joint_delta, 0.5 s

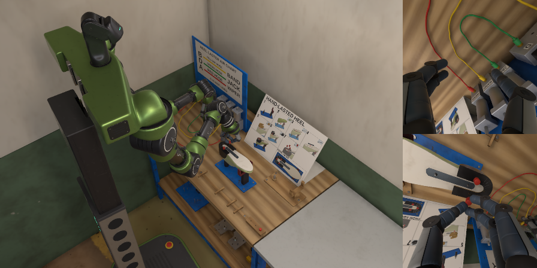R joints -36 22 74 -34 -88 -85, 560 71 1000, 9 19 -98, -55 83 11, 0, tips 0 -12 144, 12 9 147, -12 -3 143. L joints 8 15 76 -26 -60 -145, 600 350 960, -6 7 -100, 79 62 0, 80, tips 0 49 146, 12 -48 147, -12 -48 147. Torso joints 824. Base. Camera -202 -1108 2506, 32 62 -72, 86 -51 -6

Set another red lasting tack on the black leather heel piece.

R497507482502507515501t500508497i500488494m500497499 L500500500500500500501t500500500i500500500m500500500 B500500500
